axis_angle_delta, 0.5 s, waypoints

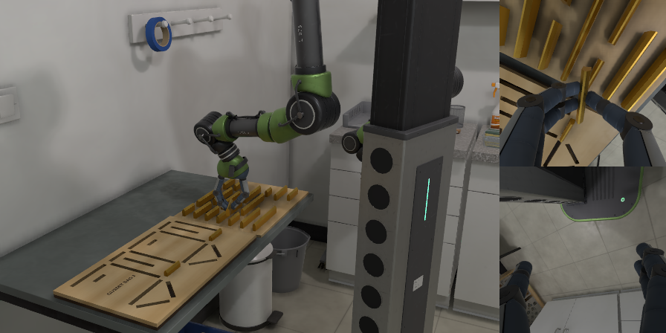R 71 -221 804, -28 0 -96, 96 0 -28, 126, tips 0 -75 146, 12 74 147, -12 74 147. L 313 228 874, 8 6 -100, -74 -66 -10, 4, tips 0 11 144, 12 -10 146, -12 -10 146. Base. Camera -803 1182 1484, 70 -64 -32, -68 -73 -1

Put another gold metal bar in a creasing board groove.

right position: 0.0 0.0 0.0; rotation: 0.56 0.81 0.17 0.1; index: 0.0 0.0 0.0; middle: 0.0 0.0 0.0
left position: -8.7 12.4 -0.2; rotation: 0.04 0.02 1.00 19.1; gripper: 0.0; thumb: 0.0 -2.5 -1.5; index: 0.0 2.2 -1.2; middle: 0.0 2.1 -1.0
base: 0.0 0.0 0.0
